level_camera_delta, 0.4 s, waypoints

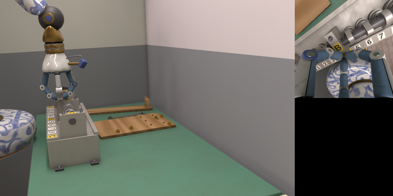R -287 206 940, 0 100 0, -69 0 -73, 8, tips 0 -12 132, 10 6 132, -10 6 132. Base. Camera 353, -1 22 98, 100 4 0

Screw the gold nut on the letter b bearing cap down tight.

R500499500500544500502t500499500i501501500m499501500
